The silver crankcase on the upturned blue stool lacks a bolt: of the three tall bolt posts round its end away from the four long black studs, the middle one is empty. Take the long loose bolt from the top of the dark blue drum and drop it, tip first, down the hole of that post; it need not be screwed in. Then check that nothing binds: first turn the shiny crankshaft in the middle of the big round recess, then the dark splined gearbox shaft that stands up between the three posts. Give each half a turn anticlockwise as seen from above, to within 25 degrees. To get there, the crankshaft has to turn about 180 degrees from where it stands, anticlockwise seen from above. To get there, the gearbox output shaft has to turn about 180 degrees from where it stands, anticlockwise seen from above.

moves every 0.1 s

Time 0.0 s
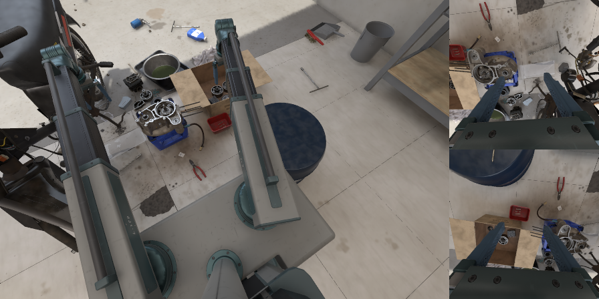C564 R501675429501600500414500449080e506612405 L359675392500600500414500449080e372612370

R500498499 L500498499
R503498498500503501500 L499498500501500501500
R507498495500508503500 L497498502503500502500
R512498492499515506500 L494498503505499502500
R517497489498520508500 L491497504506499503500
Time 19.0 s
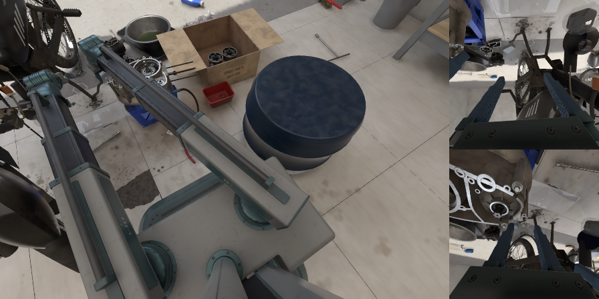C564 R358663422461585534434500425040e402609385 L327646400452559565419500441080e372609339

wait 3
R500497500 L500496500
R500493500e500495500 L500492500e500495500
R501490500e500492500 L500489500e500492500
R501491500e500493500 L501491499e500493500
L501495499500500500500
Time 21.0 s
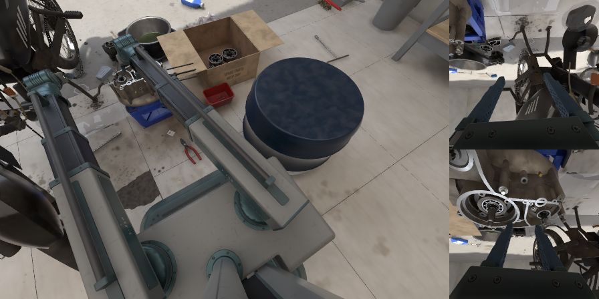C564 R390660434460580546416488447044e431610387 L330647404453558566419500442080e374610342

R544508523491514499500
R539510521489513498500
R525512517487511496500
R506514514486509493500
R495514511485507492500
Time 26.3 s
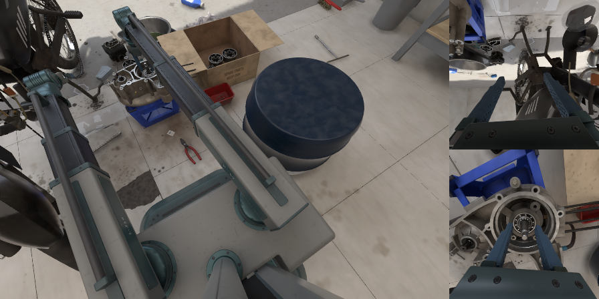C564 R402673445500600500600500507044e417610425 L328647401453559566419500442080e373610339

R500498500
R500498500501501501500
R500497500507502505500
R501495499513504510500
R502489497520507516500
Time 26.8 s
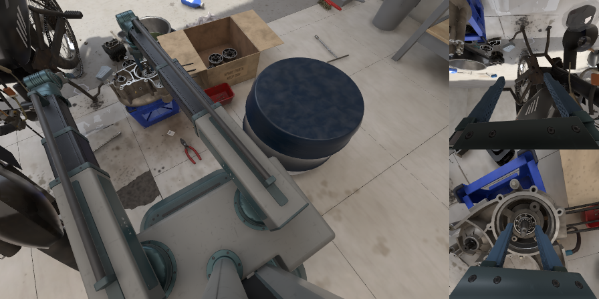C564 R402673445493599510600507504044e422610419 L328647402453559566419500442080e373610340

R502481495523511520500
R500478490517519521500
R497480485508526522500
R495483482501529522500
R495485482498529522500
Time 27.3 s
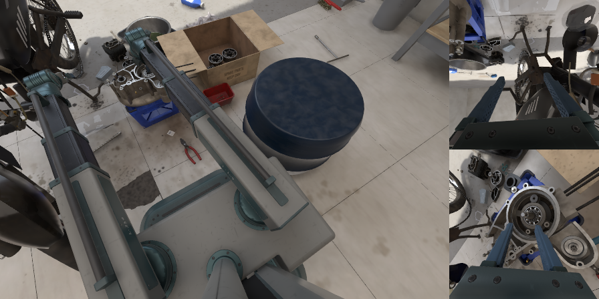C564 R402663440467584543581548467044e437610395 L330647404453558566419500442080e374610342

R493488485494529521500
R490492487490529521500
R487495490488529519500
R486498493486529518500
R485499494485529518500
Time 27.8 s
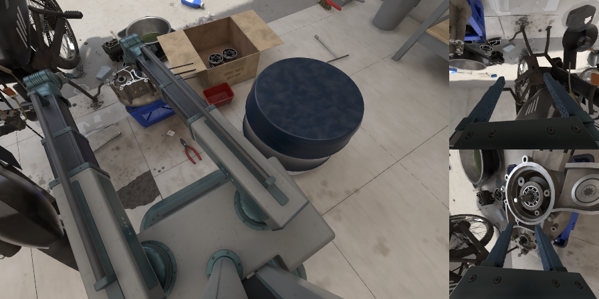C564 R396660435462580546535559427044e436610387 L330647404453559566419500442080e374610342

R485500493484529517500
R486500492484530517500
R486499493484530517500
R486499493484529517500
R485500493484529516500
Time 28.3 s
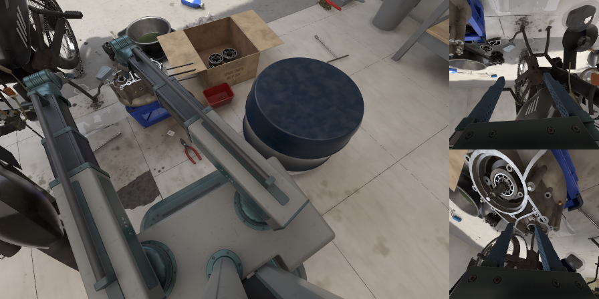C564 R388661431461581543471534410044e429610386 L330647404453559566419500442080e374610342

R485501493484530515500
R485502495483530513500
R485507499481529510500
R484510502479529506500
R484512504479530504500
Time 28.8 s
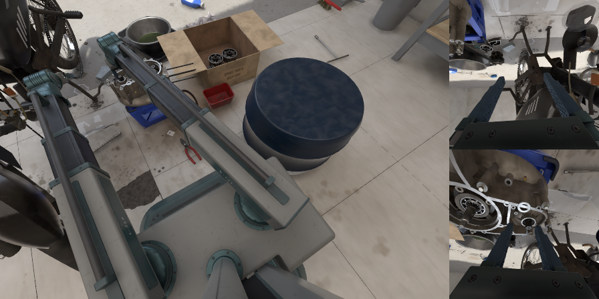C564 R380665429467587535422496437044e418610390 L330647404453559566419500442080e374610342

R485512504479531501500
R488513503479530497500
R492512502479527493500
R495509502481523490500
R498505501484519489500
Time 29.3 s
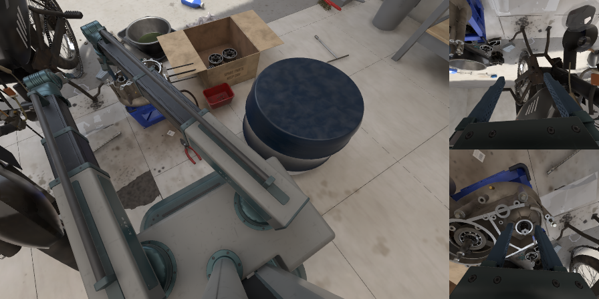C564 R373673429491599509401492494044e398610405 L328648401453559566419500442080e373610340

R499502500489513491500
R500499500493508493500
R500498500496504496500
hold
hold
hold
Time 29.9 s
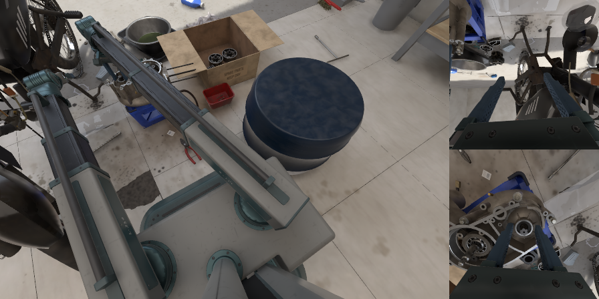C564 R372673429500600500400500505044e390610412 L328647401453559566419500442080e373610340

hold
R501498500500500500460
R501498500500500500460
R500498500500500501460
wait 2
R500498500501500500468
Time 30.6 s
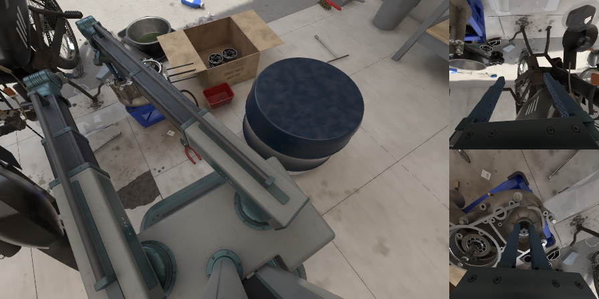C564 R372673429500600500400500505014e391610412 L328647401453559566419500442080e373610340

hold
R501498500500500500500
R501498500500494500500
R501498500500484500500
R500498500500472500500
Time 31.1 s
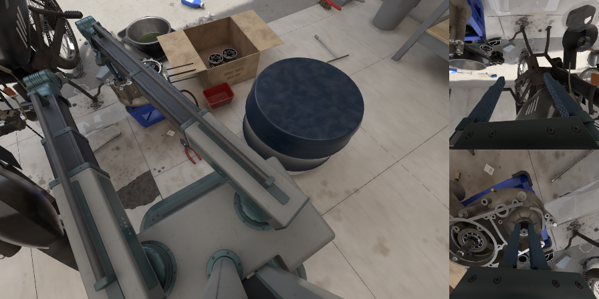C564 R373673429500600500401500488014e390610412 L328647401453559566419500442080e373610340

R500498500500459500500
R500498500500452500500
R500498500500450500500
R500498500500449500500
R500498500500449500500
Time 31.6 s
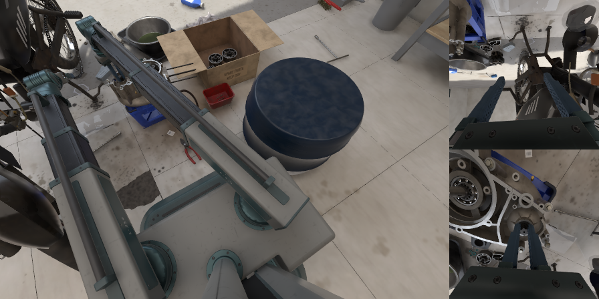C564 R373673429500600500449500414014e390610412 L328647401453559566419500442080e373610340

R499498499500449500500
R499498499500449501500
R499498499500449501500
R499498499500449501500
R499498498500449501500
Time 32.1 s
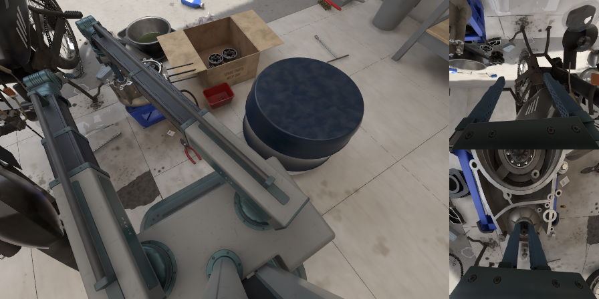C564 R373673430500600500542500409014e390610412 L328647401453559566419500442080e373610339

R499498498500449501500
R499498498500449501500
R499498497500450501500
R500498497500454501500
R500498497500461501500
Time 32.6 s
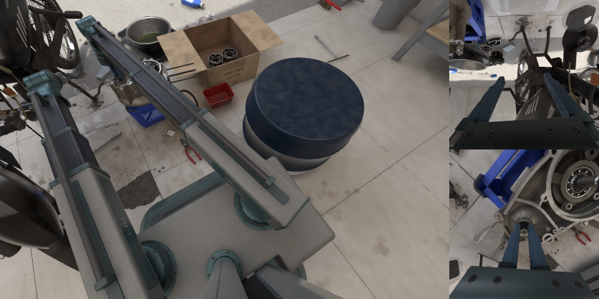C564 R373673430500600500597500478014e390610412 L328647401453559566419500442080e373610339

R500498497500475501500
R500498497500489500500
hold
hold
R500498497500500501529
hold
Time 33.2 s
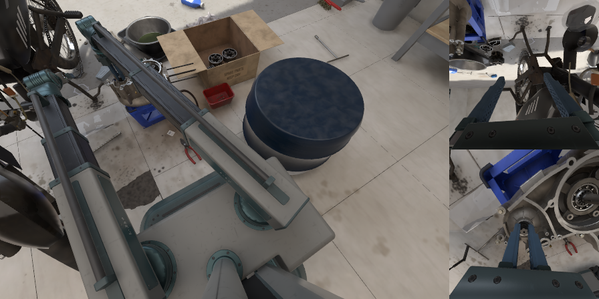C564 R373673430500600500600500494014e390610412 L328647401453559566419500442080e373610340

hold
hold
hold
hold
hold
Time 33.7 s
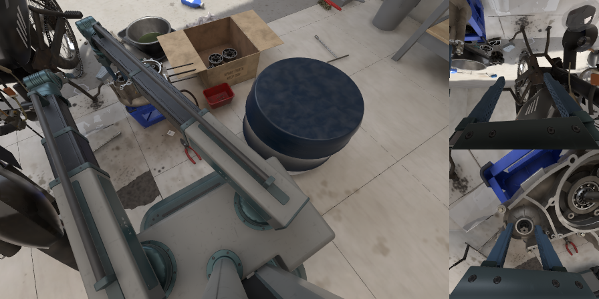C564 R372673429500600500600501494043e391610412 L328647401453559566419500442080e373610340

hold
hold
R501498500502501502500
R501497500505501505500
R500496499509501508500
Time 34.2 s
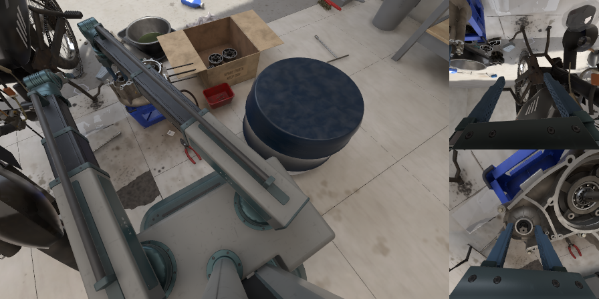C564 R373673429494600506600506493043e393610410 L328647402453559566419500442080e373610340

R500494499511502511500
R501491499511502512500
R502489499511502512500
R502487498512502512500
R504485496512502512536
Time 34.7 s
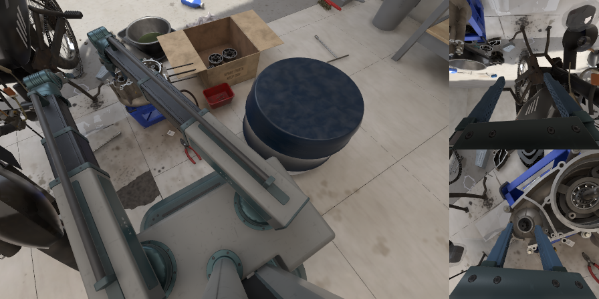C564 R373669428474593527595529493043e406610396 L328647402453559566419500442080e373610340

R508483492511503513500
R512481488510504513500
R515480485510504513500
R516478483509504513500
R518477481509504514500
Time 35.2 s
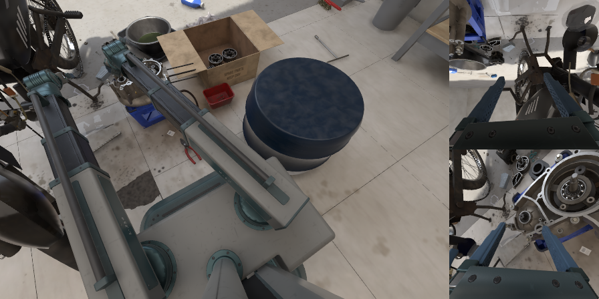C564 R381660424457579544586550494075e426610379 L330647404453559566419500442080e374610342

R519476481509504513500
R517477483508503512500
R514479485506503510500
R511484489505502508500
R508489492503501505500
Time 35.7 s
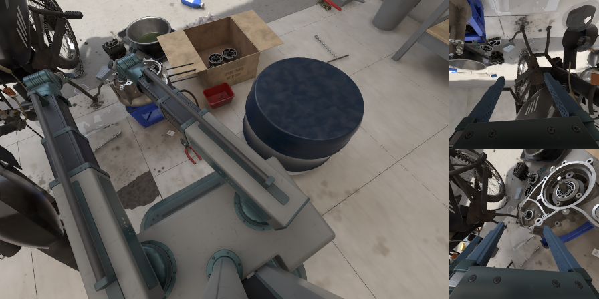C564 R390649415445561556573568498079e441610363 L330647404453559566419500442080e374610342

R504494496
R501497499501500501500
R500498500
hold
hold
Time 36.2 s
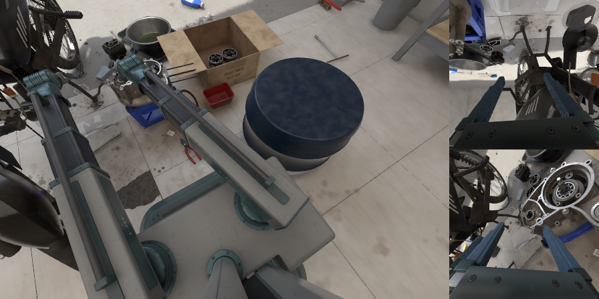C564 R390648415444560557572569498079e443610362 L330647404453559566419500442080e374610342

hold
hold
hold
hold
hold
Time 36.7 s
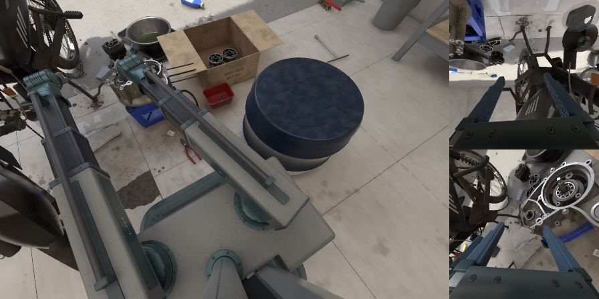C564 R390648415444560557572569498079e443610362 L330647404453559566419500442080e374610342

done
